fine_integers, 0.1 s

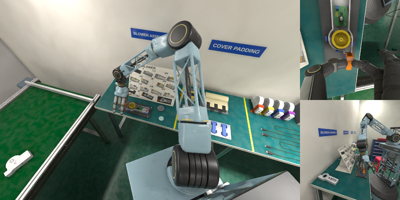R 669 167 886, -18 12 -98, -78 59 22, 9, tips 0 -18 158, 30 95 176, 0 14 160, -30 95 176. Camera 11 178 1715, 59 -21 -78, -33 -94 0
66889,16742,88622,13479,-27070,-2912,902,0,-1849,15817,3034,9469,17647,0,1383,16013,-3034,9455,17647

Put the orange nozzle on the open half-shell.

67124,16659,88299,13348,-26515,-4067,0,0,-1439,15611,3034,9457,17656,0,687,15617,-3034,9435,17634
